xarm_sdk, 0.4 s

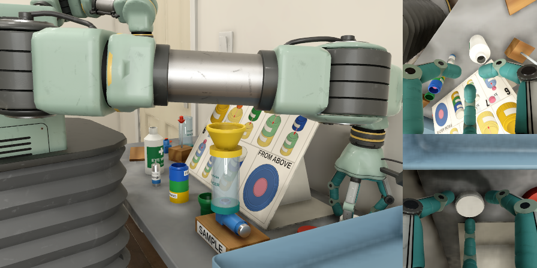R 591 -309 17, -3 7 -100, -77 64 7, 52, tips 0 -34 146, 29 17 147, -29 17 147. L 406 198 199, 0 0 -100, 45 89 0, 28, tips 0 22 132, 19 -11 132, -19 -11 132. Base. Camera -51 -686 340, 57 79 -22, 81 -59 0
right.set_servo_cartesian([590.7, -308.5, 17.0, 176.0, 1.7, -129.7])
right.set_gripper_position(310)
right.move_thumb(0.0, -34.1, 146.4)
right.move_index(29.0, 16.9, 146.7)
right.move_middle(-29.4, 17.1, 146.8)
left.set_servo_cartesian([405.8, 198.3, 199.0, 180.0, 0.2, 153.1])
left.set_gripper_position(168)
left.move_thumb(0.0, 22.2, 132.3)
left.move_index(19.1, -10.8, 132.4)
left.move_middle(-19.0, -10.9, 132.3)
base.move(0.0, 0.0, 0.0)

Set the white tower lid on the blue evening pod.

right.set_servo_cartesian([590.4, -309.0, 16.8, 176.0, 1.7, -129.7])
right.set_gripper_position(136)
right.move_thumb(0.0, -18.5, 141.8)
right.move_index(10.1, 5.7, 139.8)
right.move_middle(-10.5, 5.9, 139.8)
left.set_servo_cartesian([405.8, 198.3, 199.0, 179.9, 0.2, 153.1])
left.set_gripper_position(166)
left.move_thumb(0.0, 22.1, 132.3)
left.move_index(18.6, -11.3, 132.6)
left.move_middle(-19.0, -10.7, 132.2)
base.move(0.0, -0.1, 0.0)
